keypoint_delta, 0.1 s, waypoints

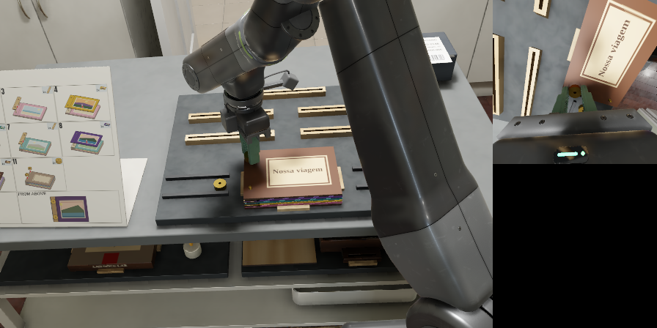R -44 636 701, 1 100 0, 39 0 -92, 24. Base. Camera 1586, -6 69 72, 100 8 0

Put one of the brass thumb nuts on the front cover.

R499502500515499482485499521 B500500499
